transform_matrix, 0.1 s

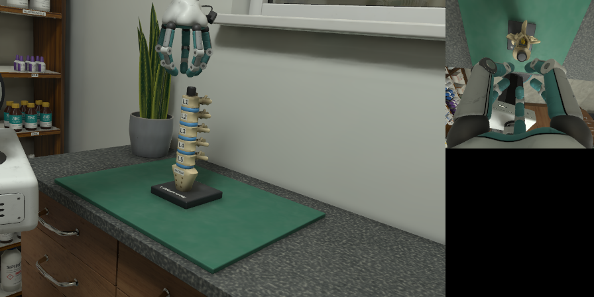R 505 173 329, 5 2 -100, -49 -87 -4, 42, tips 0 -29 147, 27 -9 147, 17 24 147, -17 23 147, -27 -9 147. Base. Camera 87 -687 391, 52 82 -24, 85 -51 10
matrix: 0.872 -0.487 0.047 0.505 -0.488 -0.873 0.015 0.173 0.034 -0.036 -0.999 0.329; gripper: 0.042; thumb: 0.000 -0.029 0.147; index: 0.027 -0.009 0.147; middle: 0.017 0.024 0.147; ring: -0.017 0.023 0.147; little: -0.027 -0.009 0.147
base: 0.000 0.000 0.000

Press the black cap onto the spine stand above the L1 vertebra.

matrix: 0.869 -0.483 0.107 0.469 -0.489 -0.871 0.038 0.162 0.075 -0.085 -0.994 0.340; middle: 0.017 0.023 0.147; ring: -0.018 0.024 0.146
